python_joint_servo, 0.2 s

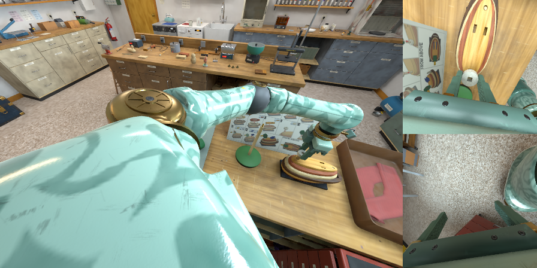R joints -39 0 8 104 19 -101 36, 16 -340 734, -37 -26 -89, 9 94 -31, 110. L joints 78 24 -85 55 109 -98 21, 584 217 998, 0 0 -100, -65 -76 0, 35. Torso joints 447. Base. Head 69 48. Camera 62 73 1482, 24 62 -75, 93 -36 0
right.servo_j([-0.676, -0.002, 0.144, 1.823, 0.326, -1.758, 0.635])
right.gripper.move(0.110)
left.servo_j([1.360, 0.412, -1.478, 0.958, 1.902, -1.710, 0.365])
left.gripper.move(0.035)
torso.move(0.447)
base.move(0.000, 0.000, 0.000)
head.move(1.207, 0.845)

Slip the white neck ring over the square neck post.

left.servo_j([1.338, 0.403, -1.476, 0.937, 1.879, -1.684, 0.343])
left.gripper.move(0.025)
